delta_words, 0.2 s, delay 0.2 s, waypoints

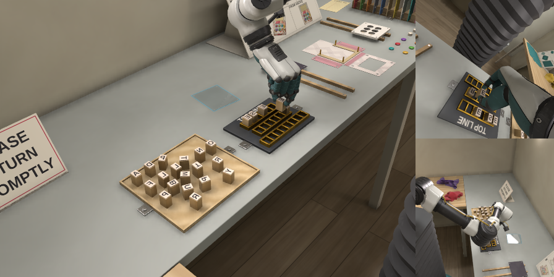R 159 539 859, 0 100 -1, 72 0 -69, 7, tips 15 31 124, 16 61 126, 7 45 63, -10 42 56, -22 42 51. Base. Camera 604, -2 60 80, 100 3 0

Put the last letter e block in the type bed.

R down 6 tipaway 0 close 7t502512497i501489496m500500500r500500500l500500500 B500500500
